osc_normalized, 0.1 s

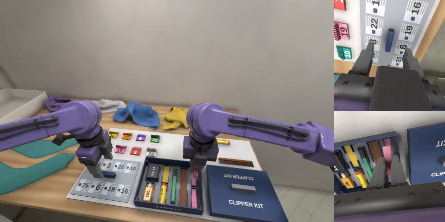R 410 -119 79, 1 0 -100, -18 -98 0, 13. L 438 188 81, 0 0 -100, -98 19 0, 60. Base. Camera 137 -5 516, 80 -5 -59, -6 -100 0

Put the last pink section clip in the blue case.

[0.001, 0.000, 0.029, -0.002, -0.021, -0.001, 0.80, 0.000, 0.000, 0.000, 0.000, 0.000, 0.000, -0.28, 0.000, 0.000, 0.000]
